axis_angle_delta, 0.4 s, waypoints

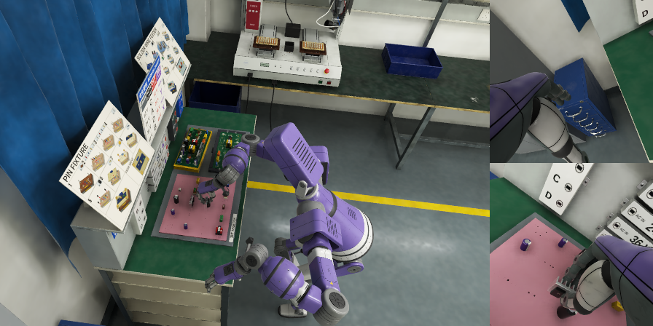R 552 -50 107, 0 0 -100, 100 -4 0, 11, tips 14 31 124, 24 57 126, 6 59 125, -10 40 58. L 420 380 197, 0 0 -100, -97 -26 0, 96, tips 15 12 123, 21 -106 124, 4 -106 125, -13 -107 122. Base. Camera 373 950 1480, 1 -68 -73, -100 -7 6

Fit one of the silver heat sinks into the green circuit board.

right position: -0.4 -10.4 0.2; rotation: -0.45 0.86 -0.24 0.3; gripper: 0.0; thumb: 0.2 1.1 -0.3; index: -0.1 -0.7 -0.2; middle: -0.1 -0.4 -0.2; ring: 0.0 0.1 -0.2
left position: 0.0 0.0 0.0; rotation: 0.20 0.53 -0.83 0.3
base: 0.0 0.0 0.0
